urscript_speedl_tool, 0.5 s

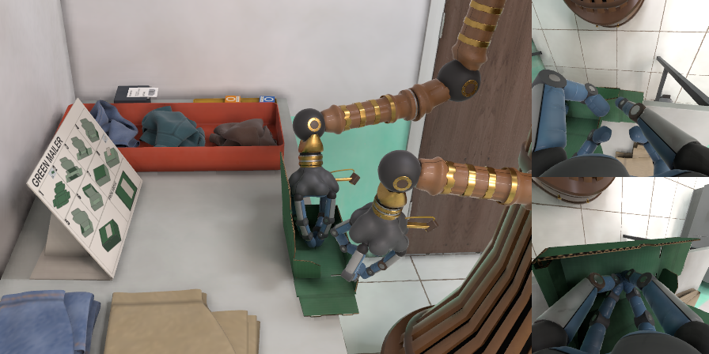R 140 954 1237, 6 88 -47, -64 -32 -70, 0, tips 0 -5 178, 11 1 181, 3 12 181, -7 5 179. L 237 898 1050, -11 99 11, 76 16 -63, 15, tips 0 0 179, 34 0 132, 0 -35 132, -34 0 132. Base. Camera 976, 1 53 85, 100 -2 0

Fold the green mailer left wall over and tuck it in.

speedl(in_tool([0.000, 0.000, 0.000, 0.00, 0.00, 0.00]), a=5) # right
rq_move(255) # right
set_thumb([0.000, 0.000, 0.000]) # right
set_index([0.000, 0.000, 0.000]) # right
set_middle([0.000, 0.000, 0.000]) # right
set_ring([0.000, 0.000, 0.000]) # right
speedl(in_tool([0.023, -0.053, 0.048, -0.22, -0.08, 0.00]), a=5) # left
rq_move(235) # left
set_thumb([0.000, 0.000, 0.000]) # left
set_index([0.000, 0.000, 0.000]) # left
set_middle([0.000, 0.000, 0.000]) # left
set_ring([0.000, 0.000, 0.000]) # left
set_base([0.000, 0.000, 0.000])
